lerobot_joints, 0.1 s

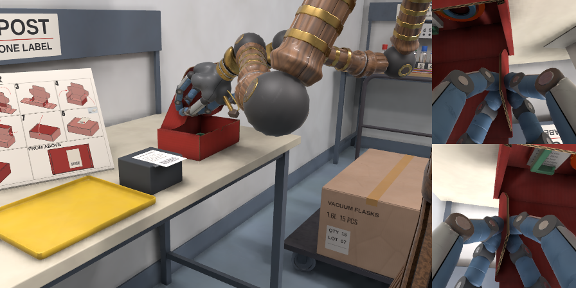R joints 77 32 -118 122 -9 -69 -1, 650 -117 1001, 77 6 -64, 34 81 48, 3, tips 0 -12 179, 12 1 179, -1 10 179, -12 -3 179. L joints 70 33 -117 121 -12 -74 6, 644 95 1001, 77 -2 -64, -38 79 -48, 3, tips 0 12 178, 12 -1 178, -1 -11 178, -12 3 179. Torso joints 533. Base. Camera -102 1083 1264, 52 -81 -29, -84 -54 0
{"right_j1.pos": 76.9, "right_j2.pos": 31.7, "right_j3.pos": -117.8, "right_j4.pos": 121.7, "right_j5.pos": -8.9, "right_j6.pos": -69.5, "right_j7.pos": -1.1, "right_grip.pos": 1, "right_thumb_x.pos": 0.0, "right_thumb_y.pos": -12.4, "right_thumb_z.pos": 178.6, "right_index_x.pos": 12.3, "right_index_y.pos": 1.1, "right_index_z.pos": 178.9, "right_middle_x.pos": -0.8, "right_middle_y.pos": 10.1, "right_middle_z.pos": 178.6, "right_ring_x.pos": -11.8, "right_ring_y.pos": -3.0, "right_ring_z.pos": 178.7, "left_j1.pos": 70.2, "left_j2.pos": 32.5, "left_j3.pos": -116.7, "left_j4.pos": 121.1, "left_j5.pos": -12.1, "left_j6.pos": -74.4, "left_j7.pos": 6.2, "left_grip.pos": 2, "left_thumb_x.pos": 0.0, "left_thumb_y.pos": 12.2, "left_thumb_z.pos": 177.8, "left_index_x.pos": 12.3, "left_index_y.pos": -1.3, "left_index_z.pos": 178.1, "left_middle_x.pos": -0.8, "left_middle_y.pos": -10.6, "left_middle_z.pos": 177.7, "left_ring_x.pos": -11.6, "left_ring_y.pos": 2.7, "left_ring_z.pos": 178.8, "t1.pos": 532.5, "forward.pos": 0.0, "left.pos": 0.0, "turn_left.pos": 0.0}

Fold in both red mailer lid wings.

{"right_j1.pos": 82.7, "right_j2.pos": 34.0, "right_j3.pos": -128.6, "right_j4.pos": 119.4, "right_j5.pos": -21.0, "right_j6.pos": -59.9, "right_j7.pos": 5.8, "right_grip.pos": 0, "right_thumb_x.pos": 0.0, "right_thumb_y.pos": -1.4, "right_thumb_z.pos": 171.9, "right_index_x.pos": -5.9, "right_index_y.pos": -4.9, "right_index_z.pos": 167.8, "right_middle_x.pos": 0.3, "right_middle_y.pos": -5.7, "right_middle_z.pos": 168.8, "right_ring_x.pos": 7.2, "right_ring_y.pos": 5.8, "right_ring_z.pos": 167.8, "left_j1.pos": 74.7, "left_j2.pos": 34.6, "left_j3.pos": -127.3, "left_j4.pos": 118.7, "left_j5.pos": -24.8, "left_j6.pos": -66.8, "left_j7.pos": 13.1, "left_grip.pos": 0, "left_thumb_x.pos": 0.0, "left_thumb_y.pos": 1.6, "left_thumb_z.pos": 171.4, "left_index_x.pos": -3.7, "left_index_y.pos": 5.7, "left_index_z.pos": 167.1, "left_middle_x.pos": -0.5, "left_middle_y.pos": 3.0, "left_middle_z.pos": 169.9, "left_ring_x.pos": 7.3, "left_ring_y.pos": -5.4, "left_ring_z.pos": 167.8, "t1.pos": 532.5, "forward.pos": 0.1, "left.pos": 0.0, "turn_left.pos": 0.0}
